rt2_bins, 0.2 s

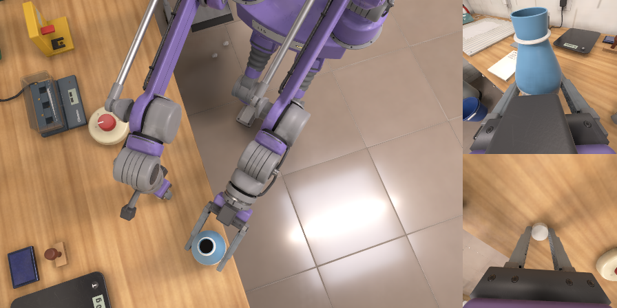R 644 -77 915, 0 0 -100, -9 -100 0, 35. L 729 97 987, 90 -9 -42, -10 -100 0, 72. Camera 713 160 1851, -24 -13 -96, -45 90 -1

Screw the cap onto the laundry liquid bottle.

0 128 128 128 128 128 128 254 128 128 128 128 128 128 60
